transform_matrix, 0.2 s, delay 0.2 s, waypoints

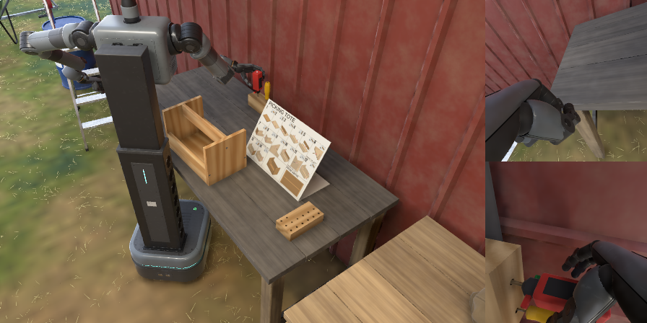R 522 -461 942, -55 -68 -50, 73 -67 11, 70, tips 16 3 124, 27 90 125, 6 90 125, -17 91 121. L 414 419 875, -9 -23 -97, -94 34 1, 0, tips 37 -63 103, 25 -43 64, 6 -41 65, -13 -38 59. Base. Camera -1440 -613 2048, 75 9 -66, 11 -99 -1
right matrix: 0.406 0.733 -0.546 0.522 0.304 -0.671 -0.676 -0.461 -0.862 0.108 -0.496 0.942; gripper: 0.070; thumb: 0.016 0.003 0.124; index: 0.027 0.090 0.125; middle: 0.006 0.090 0.125; ring: -0.017 0.091 0.121
left matrix: -0.323 -0.942 -0.088 0.414 -0.914 0.335 -0.230 0.419 0.247 0.006 -0.969 0.875; gripper: 0.000; thumb: 0.037 -0.063 0.103; index: 0.025 -0.043 0.064; middle: 0.006 -0.041 0.065; ring: -0.013 -0.038 0.059
base: 0.000 0.000 0.000

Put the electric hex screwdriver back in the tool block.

right matrix: 0.406 0.733 -0.546 0.531 0.305 -0.671 -0.676 -0.450 -0.862 0.108 -0.496 0.951; thumb: 0.016 0.004 0.124; middle: 0.006 0.091 0.125; ring: -0.017 0.090 0.121
left matrix: -0.327 -0.941 -0.089 0.413 -0.913 0.338 -0.230 0.419 0.246 0.006 -0.969 0.875; gripper: 0.001; thumb: 0.037 -0.065 0.101; index: 0.025 -0.042 0.064; middle: 0.006 -0.041 0.064
base: 0.000 0.000 -0.001
